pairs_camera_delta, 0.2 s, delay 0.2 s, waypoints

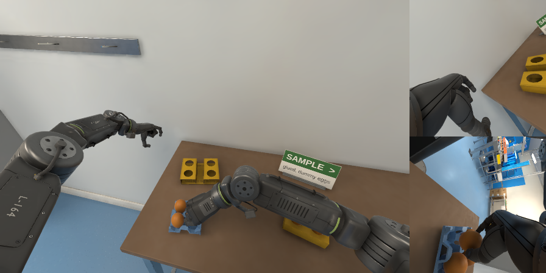R -34 231 515, -38 41 83, -75 38 -54, 22, tips 13 15 104, 12 61 105, 5 38 53, -8 34 48, -18 34 44. L -216 19 763, 28 73 63, -56 65 -51, 38, tips 12 -5 96, 13 -74 97, 5 -37 63, -8 -34 56, -18 -33 50. Base. Camera 570, 0 -81 -58

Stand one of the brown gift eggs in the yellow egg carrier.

R: position x=-4 y=-46 z=+7 rotation rx=+0.0 ry=+5.0 rz=+3.5 grip=-15 thumb thumb_x=+1 thumb_y=+12 thumb_z=-2 index index_x=+1 index_y=-11 index_z=-2 middle middle_x=+0 middle_y=+0 middle_z=+0 ring ring_x=-1 ring_y=+1 ring_z=-1 little little_x=+0 little_y=+0 little_z=+0 | L: position x=+1 y=+0 z=+0 rotation rx=+0.2 ry=+0.0 rz=-0.1 grip=+1 thumb thumb_x=+1 thumb_y=+0 thumb_z=+0 index index_x=+0 index_y=+0 index_z=+0 middle middle_x=+0 middle_y=+0 middle_z=+0 ring ring_x=+0 ring_y=+0 ring_z=-1 little little_x=+1 little_y=+0 little_z=+0 | base forward=+0 left=+0 turn_left=+0.0
